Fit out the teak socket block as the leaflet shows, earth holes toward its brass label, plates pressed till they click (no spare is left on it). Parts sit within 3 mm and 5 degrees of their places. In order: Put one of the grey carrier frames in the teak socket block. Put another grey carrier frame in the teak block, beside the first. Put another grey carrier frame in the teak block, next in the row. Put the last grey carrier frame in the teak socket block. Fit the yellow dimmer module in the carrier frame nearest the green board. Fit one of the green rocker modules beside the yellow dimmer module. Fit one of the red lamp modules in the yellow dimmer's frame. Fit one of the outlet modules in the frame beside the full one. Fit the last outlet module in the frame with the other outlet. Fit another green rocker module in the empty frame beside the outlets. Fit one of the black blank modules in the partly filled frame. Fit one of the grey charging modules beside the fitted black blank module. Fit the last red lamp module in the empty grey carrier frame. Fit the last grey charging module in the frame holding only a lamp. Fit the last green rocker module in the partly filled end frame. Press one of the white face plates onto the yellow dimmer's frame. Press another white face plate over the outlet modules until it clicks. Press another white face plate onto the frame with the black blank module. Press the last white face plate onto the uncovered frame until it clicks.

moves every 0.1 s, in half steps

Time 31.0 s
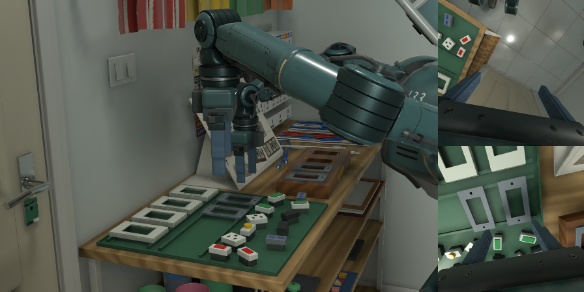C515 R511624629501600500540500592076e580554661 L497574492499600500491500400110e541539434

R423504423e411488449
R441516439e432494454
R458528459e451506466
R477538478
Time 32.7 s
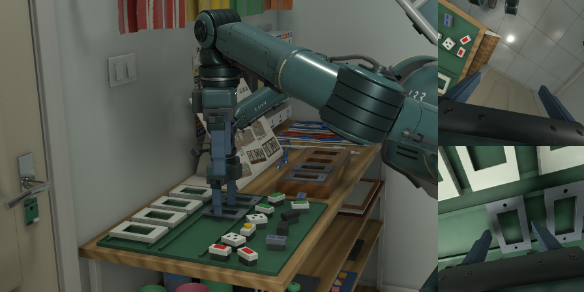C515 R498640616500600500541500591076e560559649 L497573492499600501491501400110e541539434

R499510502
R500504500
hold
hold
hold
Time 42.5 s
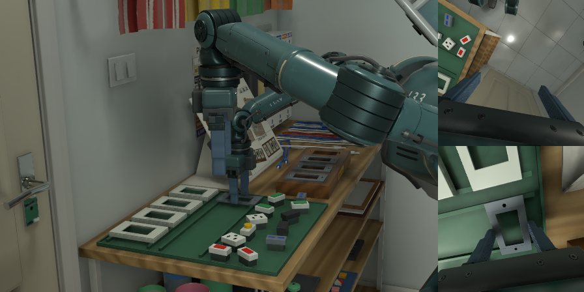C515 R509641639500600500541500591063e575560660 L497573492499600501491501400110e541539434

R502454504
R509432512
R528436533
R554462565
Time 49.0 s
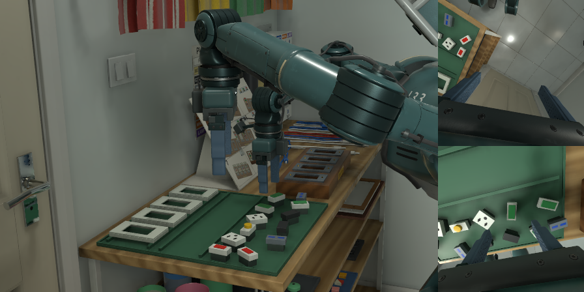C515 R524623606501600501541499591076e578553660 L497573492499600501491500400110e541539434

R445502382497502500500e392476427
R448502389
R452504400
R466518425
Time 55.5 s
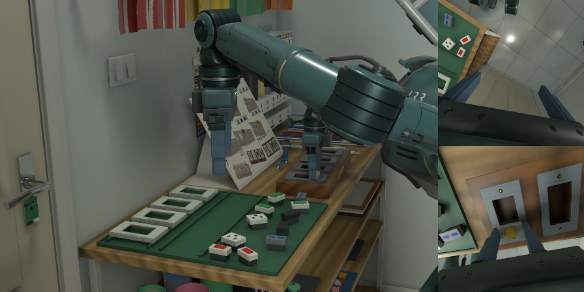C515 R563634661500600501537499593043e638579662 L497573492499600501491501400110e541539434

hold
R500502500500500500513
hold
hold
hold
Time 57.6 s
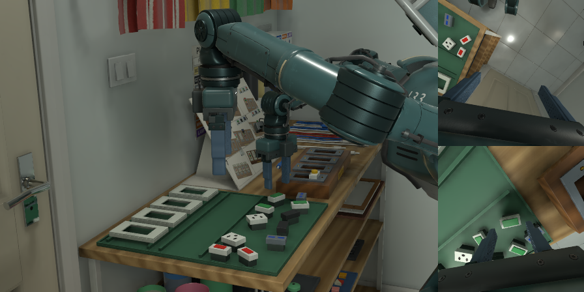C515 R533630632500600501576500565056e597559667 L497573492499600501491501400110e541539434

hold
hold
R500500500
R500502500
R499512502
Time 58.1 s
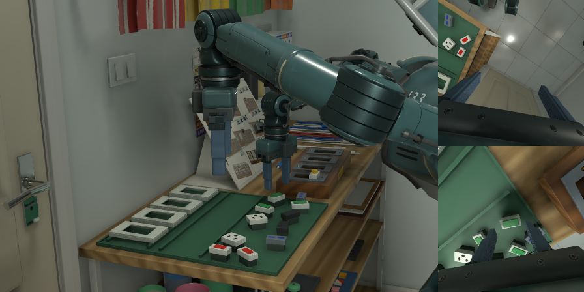C515 R533631632500600500575500566056e597559667 L497573492499600501491501400110e541539434

R499524502498500499500
R499532502
R499534502e494516501
R499526502
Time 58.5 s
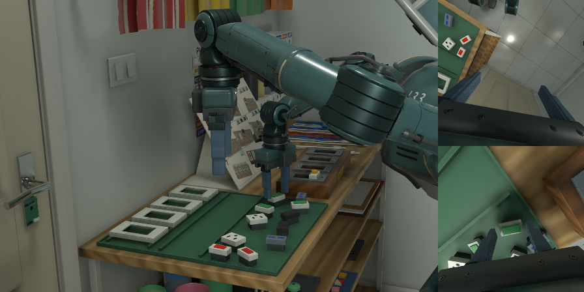C515 R533638632501600500575500566056e595561667 L497573492499600501491501400110e541539434

R500518500
R500508500
hold
hold
hold
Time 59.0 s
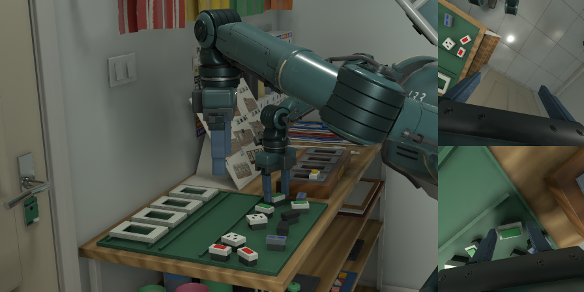C515 R533639632500600500575500566056e595562667 L497573492499600501491501400110e541539434

R500500500499500502460
R500500500499500502460
R500500500500500500460
R500500500500500500460
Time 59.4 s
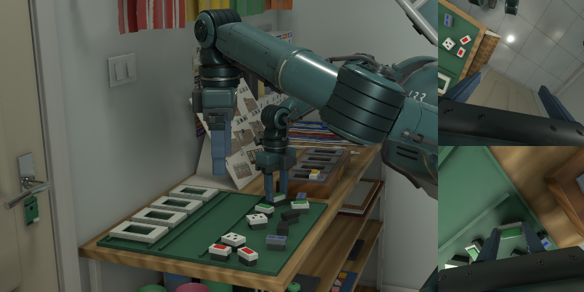C515 R533639632500600499575501566043e596562667 L497573492499600501491501400110e541539434

R500500500500500500490
R500500500500500500490
R500490500500500500490
R500474500
R500448500
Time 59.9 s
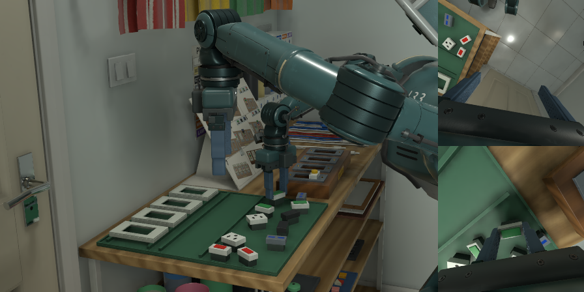C515 R533637632500600499576501566043e596562667 L497573492499600501491501400110e541539434

R502420504501500498500
R518420526501490498500
R545444561500472500500
R565472588500460500500
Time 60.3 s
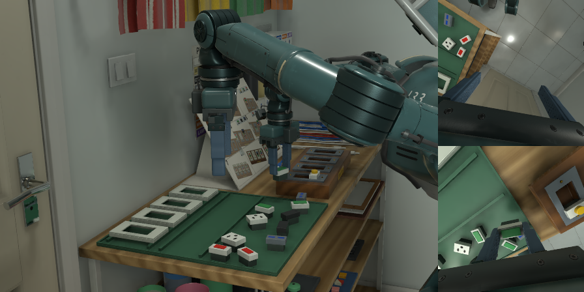C515 R538621639500600500569501573043e607563669 L497574492499600501491501400110e541539434

R573492599500456500500
R572500598502456501500
R566504589503460500500e579540484
R548516566501470498500
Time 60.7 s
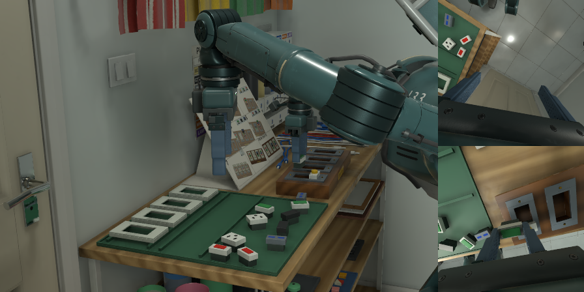C515 R553620659499600500542501591043e628572666 L498573492499600501491501400110e541539434

R524534535501484498500
R510540513
R503532502
R500518500
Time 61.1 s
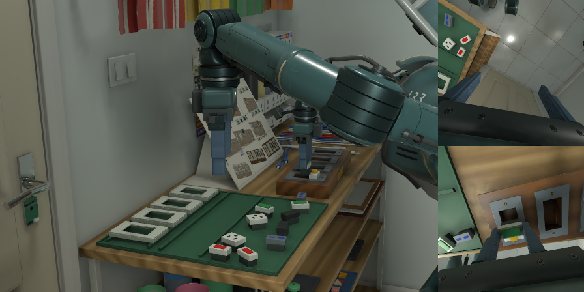C515 R557628663500600500536500593043e632574665 L497573492499600501491501400110e541539434

R500508500
hold
hold
hold
R500502500
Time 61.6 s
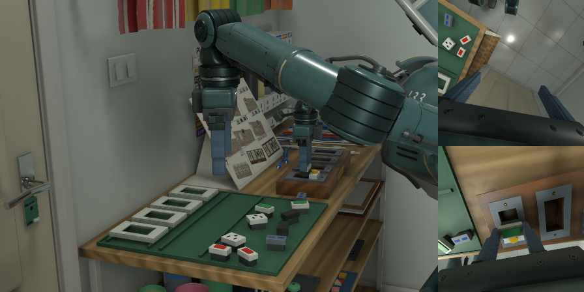C515 R557629663500600500536500593043e632574665 L497573492499600501491501400110e541539434

R501504498499500502500
R501508498
R501508498
R500508500
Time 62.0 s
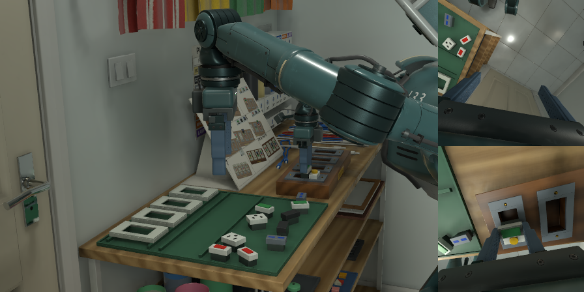C515 R557630663500600500536501593043e632574665 L497573492499600501491501400110e541539434

R500510500
R501510498
R501510498
R500510500
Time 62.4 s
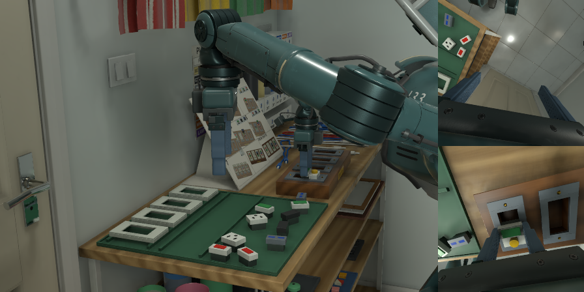C515 R557633663500600500536500593043e632574665 L497573492499600501491501400110e541539434

R500510500
hold
R500502500
hold
hold
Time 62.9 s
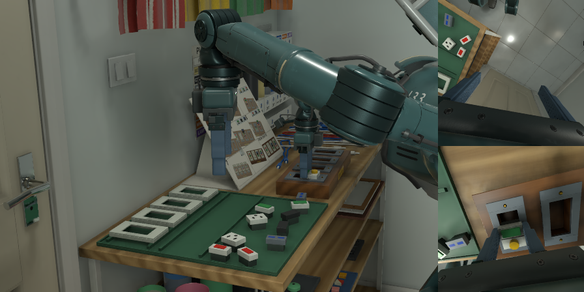C515 R557634663500600500536500593043e632573665 L497573492499600501491501400110e541539434

R500500500500500500513
hold
hold
hold
R500498500
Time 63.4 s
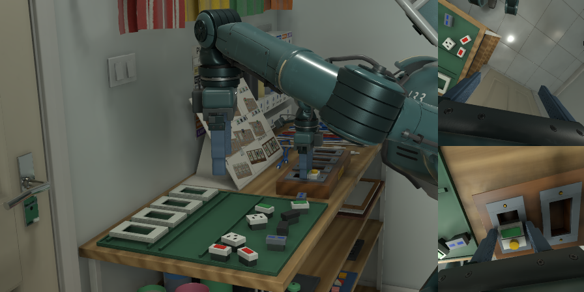C515 R557634663500600500536500593056e632573665 L497573492499600501491501400110e541539434

R500484500
R499466494
R490454473500494500500e490502503
R478454446500486500500e470498507
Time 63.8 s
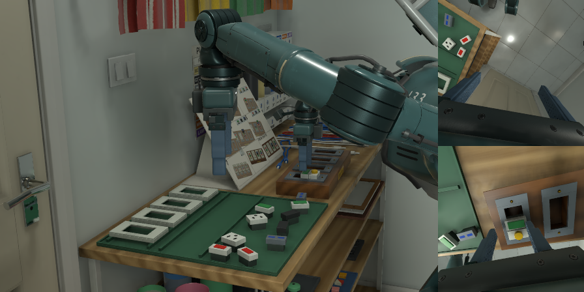C515 R556626659499600500533501594056e632574665 L498573492499600501491500400110e541539434

R465472412500480500500
R456492388500476500500
R453502378498472499500
R453502378498472499500
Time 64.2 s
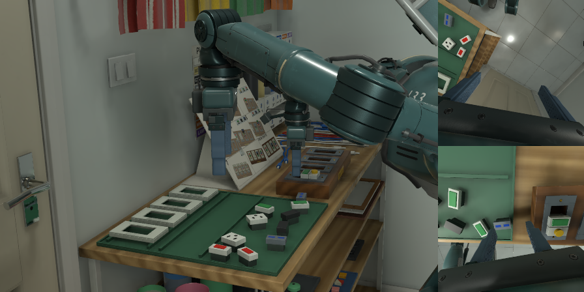C515 R546624635500600500514500599056e616567668 L497573492499600501491500400110e541539434

R453500378498472499500
R453500378498472499500
R452502377497472500500e368454467
R452502377499472502500e369456452
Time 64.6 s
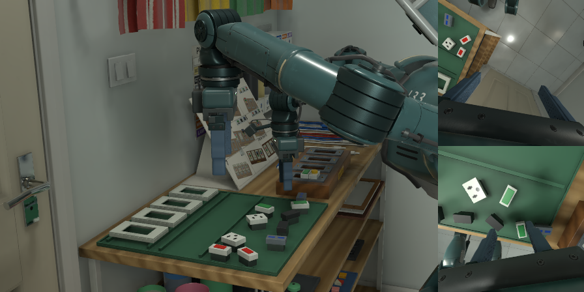C515 R536624612500600500495500600056e588557665 L497573492499600500491500400110e541539434

R451500379499472502500e372466438
R451500379497472500500e378476422
R449500377497472500500e387480411
R449500377499472502500
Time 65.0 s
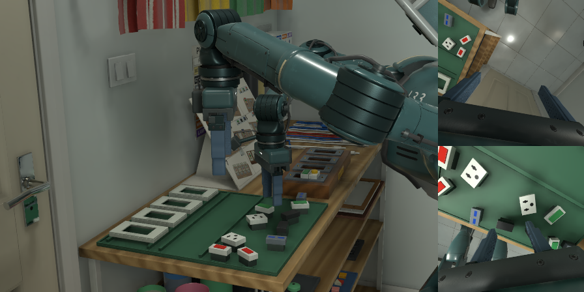C515 R525624585500600500474500597056e561550649 L497573492499600500491500400110e541539434

R450500376499470502500
R450502376499472502500
R451502381499474502500
R454504394497474500500
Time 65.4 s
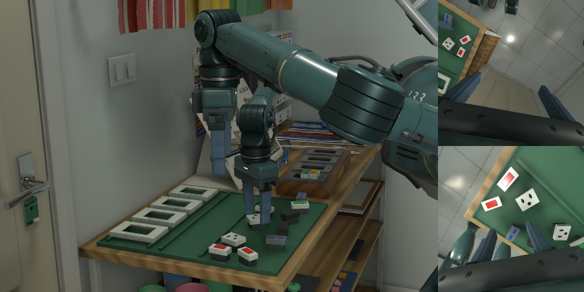C515 R514624556500600501452500588056e543551626 L497573492499600501491500400110e541539434

R465518419497480500500
R477530448499488502500
R487532473499494502500
R494524491
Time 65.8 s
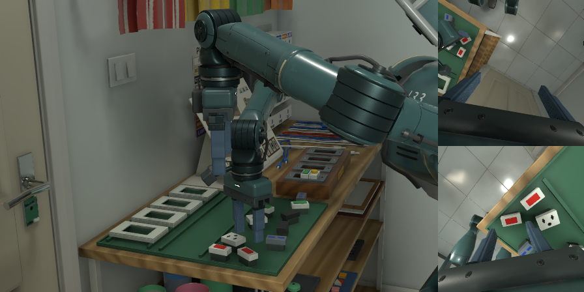C515 R510629546501600500445500584056e537556613 L497573492499600501491500400110e541539434

R498512499
hold
hold
hold
R497512500
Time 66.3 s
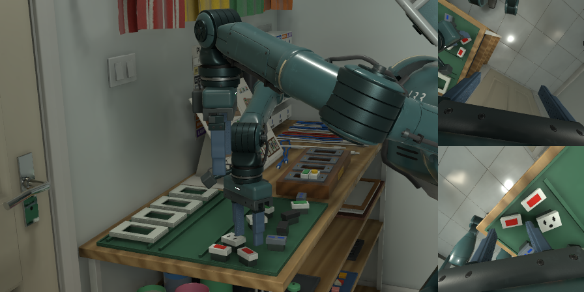C515 R509630546500600500445500584056e537556613 L497573492499600501491501400110e541539434

R494526501
R496534499e498508493
R497532500e498508493
R497524500e498510496
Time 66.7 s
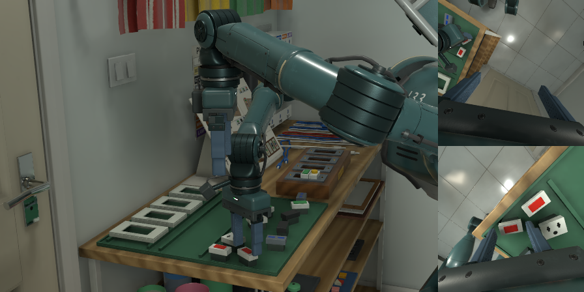C515 R509637546500600500445500584056e536559612 L497574492499600501491501400110e541539434

R500516500500502500500e498512499
R500508500e500506503
hold
R500500500
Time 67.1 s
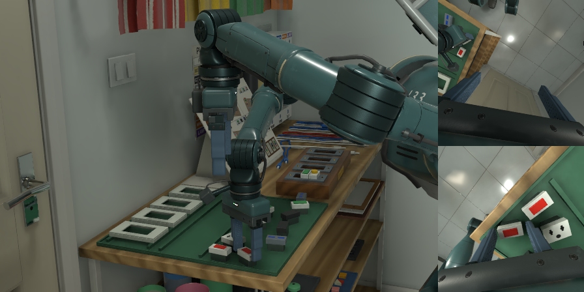C515 R508639546500600500446500584056e536560612 L497573492499600501491501400110e541539434

hold
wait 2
R500500500500500500460
R500500500500500500460
R500500500500500500460
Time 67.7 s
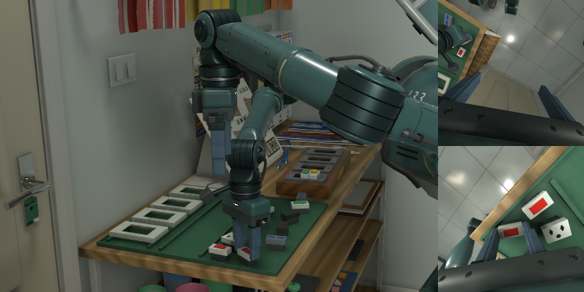C515 R508639546500600500446500584044e536560611 L497573492499600501491501400110e541539434

R500500500500500500460
R500500500500500500490
R500500500500500500490
R500490500500500500490
R500474500
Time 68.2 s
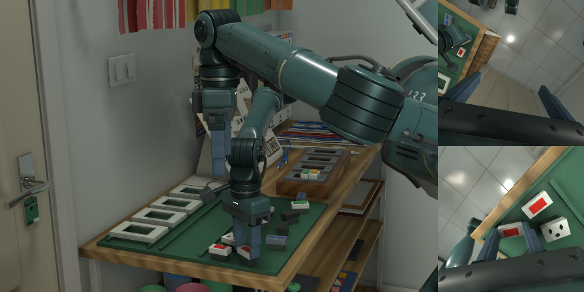C515 R508637546500600500446500584043e536560612 L497573492499600501491501400110e541539434

R500448503
R501422506
R511420533500506500500
R526446576500518500500
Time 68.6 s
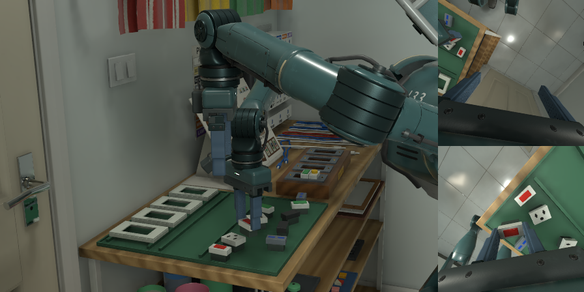C515 R510624549500600500448500585043e538552616 L497573492499600501491501400110e541539434

R537474607500526500500
R542492621501528498500
R544500622501528498500e574494605
R544500622501528498500e585498600
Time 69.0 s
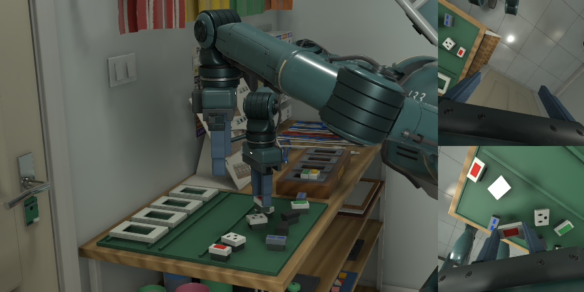C515 R519620574499600499466500594043e552549640 L497574492499600501491501400110e541539434

R542500621501526498500e591506589
R543502624501528498500e603514586
R543502624501528498500e610520577
R542500625501528498500
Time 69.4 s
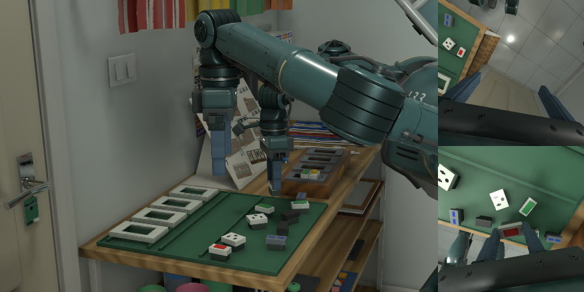C515 R528620601499600499487501599043e575552659 L497573492499600501491501400110e541539434

R543500624501528498500
R541502623501528498500
R542502625503528500500
R540500624503528500500
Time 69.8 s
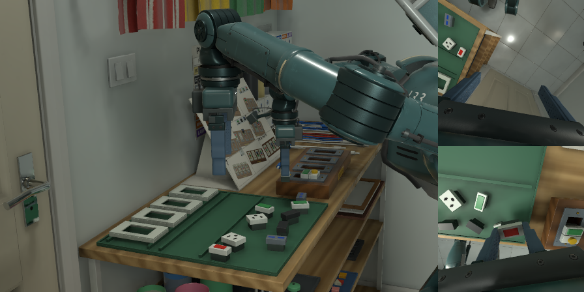C515 R539620631499600499511501599043e602561668 L497573492499600501491501400110e541539434

R540500627503528500500
R540500627500528500500
R539502619501526498500
R536504606503522500500e554528490
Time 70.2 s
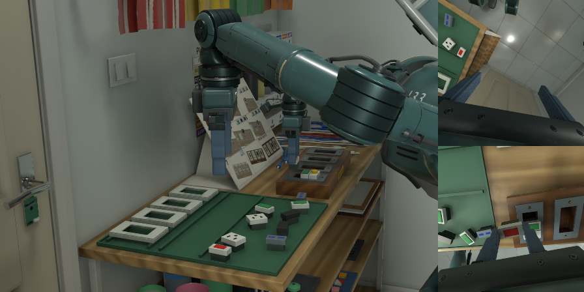C515 R549620657500600499530501595043e621569668 L497573492499600501491501400110e541539434

R524514578503516500500e538524493
R513532542501510498500
R505540516
R501532506
